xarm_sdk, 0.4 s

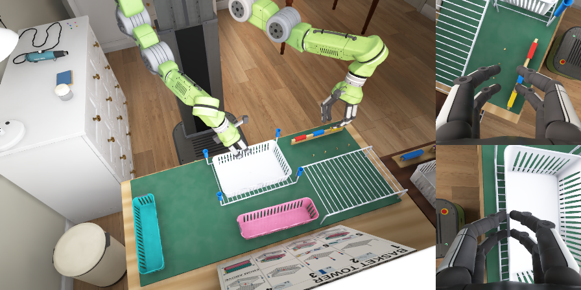R 520 49 55, 21 42 -88, 97 -2 22, 2, tips 19 -9 145, 18 10 146, -18 9 146, -18 -9 145. L 557 375 135, 19 -33 -92, -94 -34 -7, 25, tips 19 20 147, 18 -20 146, -18 -20 146, -18 20 147. Base. Camera 1053 -143 870, -58 11 -80, 28 96 -8
right.set_servo_cartesian([520.2, 49.3, 55.1, 165.7, -24.6, 94.8])
right.set_gripper_position(16)
right.move_thumb(18.9, -8.8, 145.2)
right.move_index(18.4, 9.6, 146.0)
right.move_middle(-18.4, 8.7, 145.9)
right.move_ring(-18.4, -9.1, 145.3)
left.set_servo_cartesian([557.1, 375.4, 134.9, -175.6, -22.2, -71.8])
left.set_gripper_position(167)
left.move_thumb(18.6, 20.3, 146.7)
left.move_index(18.4, -20.5, 146.4)
left.move_middle(-18.4, -20.4, 146.3)
left.move_ring(-18.4, 20.4, 146.7)
base.move(0.0, 0.0, 0.0)

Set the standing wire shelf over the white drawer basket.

right.set_servo_cartesian([523.7, 31.1, 115.3, 165.9, -24.6, 94.7])
right.set_gripper_position(127)
right.move_thumb(18.9, -16.9, 145.9)
right.move_index(18.4, 17.7, 146.4)
right.move_middle(-18.4, 17.8, 146.3)
right.move_ring(-18.4, -17.9, 146.1)
left.set_servo_cartesian([557.2, 375.4, 134.9, -175.6, -22.2, -71.8])
left.set_gripper_position(169)
left.move_thumb(18.8, 20.8, 146.3)
left.move_index(18.4, -20.9, 146.5)
left.move_middle(-18.4, -19.9, 146.3)
left.move_ring(-18.4, 20.1, 146.6)
